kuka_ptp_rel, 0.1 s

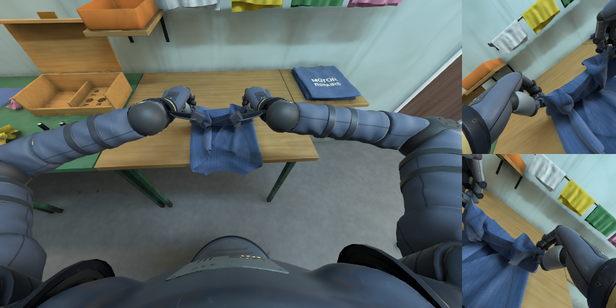R joints 78 43 -84 124 19 -72 81, 571 -82 959, 46 12 -88, 87 14 48, 1, tips 16 42 122, 20 58 126, 4 58 125, -12 52 122, -27 54 110. L joints 72 48 -75 127 20 -72 74, 567 111 969, 46 -12 -88, -87 13 -48, 0, tips 15 -45 121, 21 -58 125, 4 -56 124, -12 -53 122, -28 -55 109. Torso joints 616. Base. Head -3 54. Camera 125 -4 1317, 58 -3 -82, -5 -100 0

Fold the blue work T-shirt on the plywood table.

R: PTP_REL {A1 -0.05, A2 -0.07, A3 -0.04, A4 -0.37, A5 0.05, A6 0.28, A7 -0.08}
R: GRIP(0.0)
L: PTP_REL {A1 -0.04, A2 -0.10, A3 -0.05, A4 -0.37, A5 0.05, A6 0.25, A7 -0.09}
